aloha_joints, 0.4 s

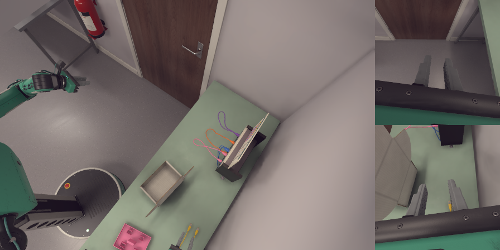R joints 29 89 -46 88 -47 35 -59, 589 -593 322, 67 39 -63, 50 -86 -1, 36. L joints 31 43 -17 134 29 -106 -135, 552 318 428, 70 13 -71, 18 -98 -1, 23. Torso joints 838. Base. Camera 628 -456 1396, 23 28 -93, 83 -55 4
[0.534, 0.744, -0.290, 2.346, 0.502, -1.851, -2.353, 0.21, 0.509, 1.549, -0.805, 1.545, -0.812, 0.611, -1.030, 0.33, 0.838, 0.000, 0.000, 0.000]

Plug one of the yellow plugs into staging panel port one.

[0.530, 0.745, -0.290, 2.346, 0.500, -1.848, -2.353, 0.21, 0.506, 1.412, -0.920, 1.354, -0.739, 0.593, -1.230, 0.33, 0.840, 0.000, 0.000, 0.000]
